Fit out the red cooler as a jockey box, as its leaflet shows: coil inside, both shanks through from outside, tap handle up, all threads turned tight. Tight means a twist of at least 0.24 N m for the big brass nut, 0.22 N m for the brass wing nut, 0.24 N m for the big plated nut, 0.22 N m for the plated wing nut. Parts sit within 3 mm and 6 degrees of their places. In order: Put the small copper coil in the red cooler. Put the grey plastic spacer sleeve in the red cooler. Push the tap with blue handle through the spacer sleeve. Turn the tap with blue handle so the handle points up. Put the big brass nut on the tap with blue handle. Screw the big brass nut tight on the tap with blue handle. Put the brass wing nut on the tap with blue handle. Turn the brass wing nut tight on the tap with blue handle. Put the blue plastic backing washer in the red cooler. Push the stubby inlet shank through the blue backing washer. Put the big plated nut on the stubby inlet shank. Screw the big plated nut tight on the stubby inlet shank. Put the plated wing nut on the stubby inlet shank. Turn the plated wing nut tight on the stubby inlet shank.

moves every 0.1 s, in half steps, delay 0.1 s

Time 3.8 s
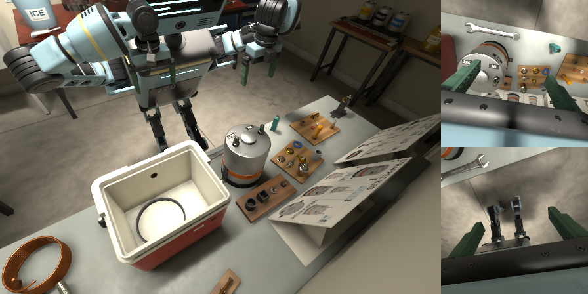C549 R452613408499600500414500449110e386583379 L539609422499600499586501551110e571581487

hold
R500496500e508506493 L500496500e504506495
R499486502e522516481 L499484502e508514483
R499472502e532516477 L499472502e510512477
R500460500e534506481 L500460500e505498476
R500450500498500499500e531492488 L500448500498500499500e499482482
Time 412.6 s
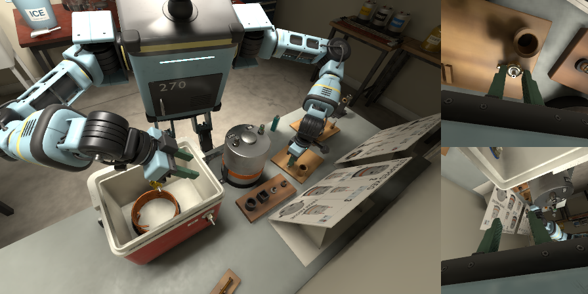C549 R490614328567571522468501595046e384600337 L590687391501600500430500429027e615598455

L500500500
hold
hold
hold
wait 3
L500488500
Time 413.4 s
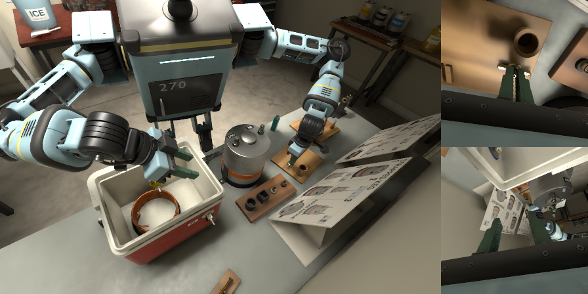C549 R490615328567571523468500595046e384600337 L590687391501600500430500429006e615598455

L500472500
L498452499
L495434496502502501500
L489410492500504503500
L481392486499506504500
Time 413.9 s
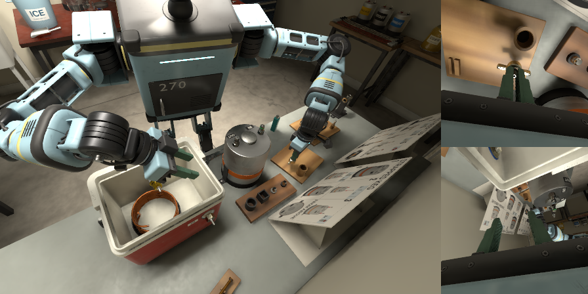C549 R490615328567571523468500595046e384600337 L589678391501600500429500429006e615595458

L478382486498506506500
L476382485498506506500
L476384485499506504500
L474384481499508504500e501470476
L466386475498508506500e501466468
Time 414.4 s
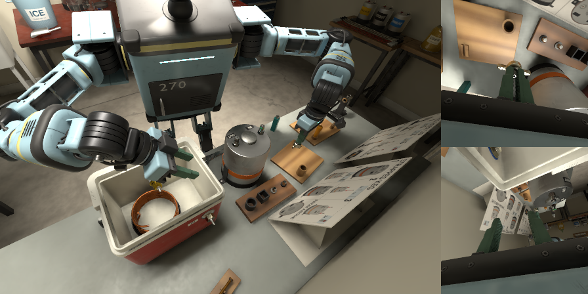C549 R490615329567571523468500595046e384600337 L584650388497600498426496433006e615589459

R500500500 L456394469498508506500
L437414458497510508500
L420434447496512509500
L408458439496512509500
L402478434496512509500e477474403
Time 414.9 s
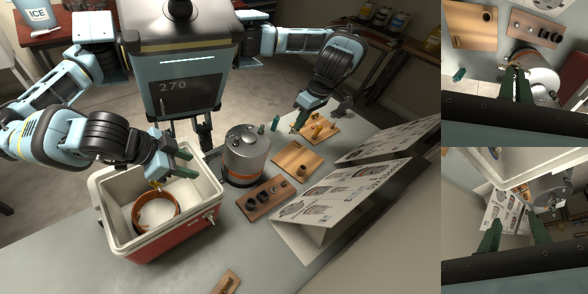C549 R490615329567571523468500595046e384600337 L569621378490599496420489441006e614581444

L399492432494512508500
L397496433494512508500
L397502433494512508500
L399500432493512510500e449492407
L397500431493512510500e444494411
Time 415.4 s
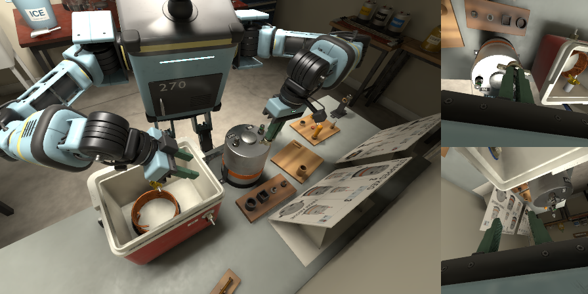C549 R490615328567571523468500595046e384600337 L542618360482598493415481451006e605577417

L397502431493512510500e441494418
L397506433493512510500
L399510432492512507500
L402524434492512507500
L407534438491512508500e432522441
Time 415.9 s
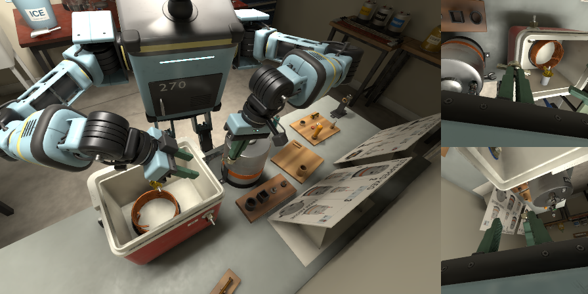C549 R490615329567571523468500595046e384600337 L514619342473596491412472462006e588576394

L427538451494508508500
L454534465495506504500
L479522482
L495508494
hold
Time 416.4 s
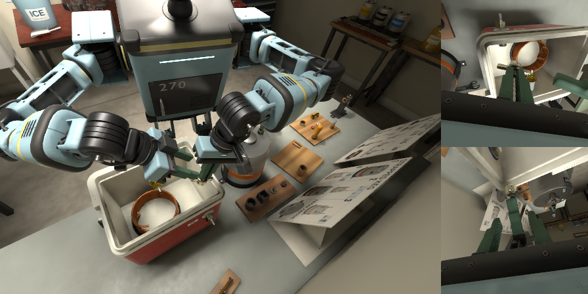C549 R490615328567571523468500595046e384600337 L496627331468594490411466470006e575582384

hold
hold
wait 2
R500500497
hold
R500500500
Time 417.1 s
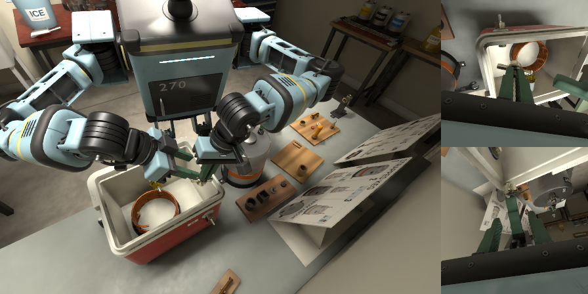C549 R490615328567571523468500595046e384600337 L496627331468594489411466470006e575582384

hold
hold
R503516502
R506534502498500499500
R512550504498502499500
R516556505 L500500500
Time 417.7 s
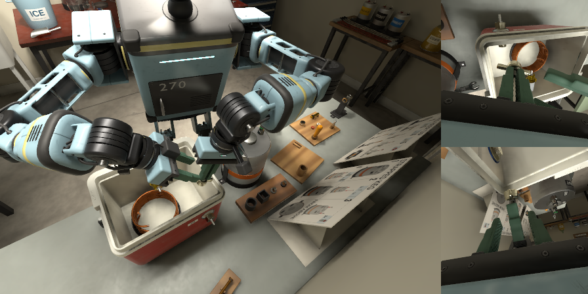C549 R491620329567571522468501595046e384602337 L497627331468594489411466470006e575582384

R522550507
R525538506
R524526505498502499500
R516518505
R508508503
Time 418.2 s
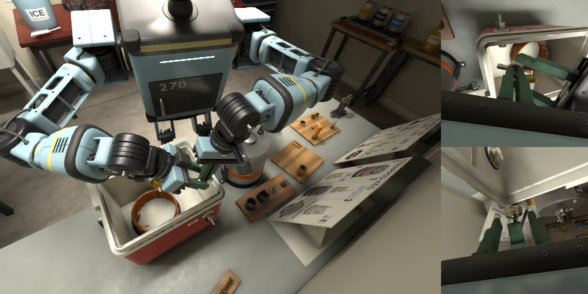C549 R497631330568570521469501595046e387608338 L497627330468594489411466470006e575582384

hold
hold
R500500500500500500460
R500500500500500500460
R500500500500500500460
R500500500500500500469
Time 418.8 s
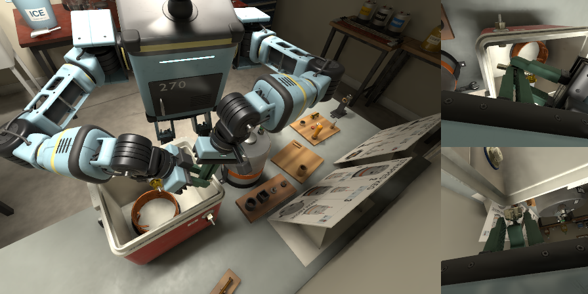C549 R497631331568570521470501595029e387608337 L497627330468594489411466470006e575582384

hold
hold
L500500500502500501518
hold
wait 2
L503492502
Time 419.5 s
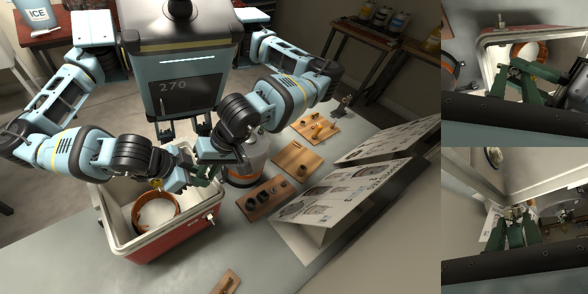C549 R497631331568570521470501595028e387608337 L497627330468594490411466470024e575582384

L509474504
L516452505
L522434507e515466514
R500478500 L533422512e522458521
R499442502 L548418516500500500500e530458530
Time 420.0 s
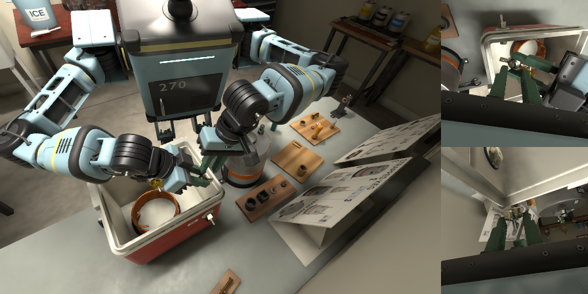C549 R497631331568570521470501595028e387608337 L500618332467594489411466470024e577577385

R499434502 L562416521
R499468502 L575422526
L574432525
R501500498 L558446519
L536466512
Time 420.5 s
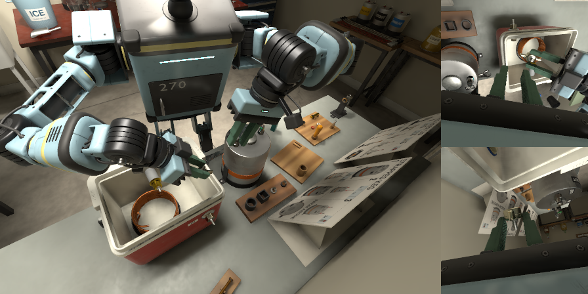C549 R497621331568570521470501595028e388604336 L517597337467594489411466470024e587569395

hold
L503498500
hold
L500500500
B502498496
